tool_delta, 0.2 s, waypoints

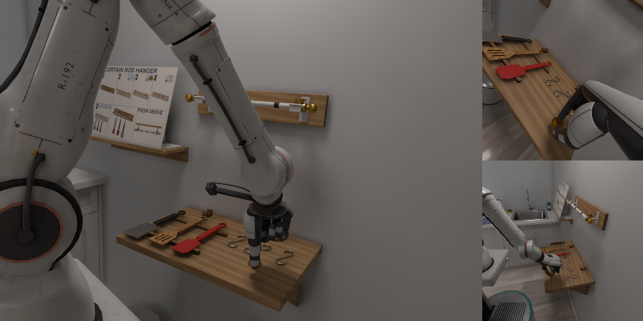R 65 391 720, 1 100 0, 18 -1 98, 6, tips 22 47 176, 23 86 178, 9 62 90, -14 59 80, -31 59 73. Base. Camera 448, 1 20 98, 100 -7 0

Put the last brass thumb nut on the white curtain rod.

R550521411500500500494t501515496i501486495m500502499r500501498l500501499 B500500500
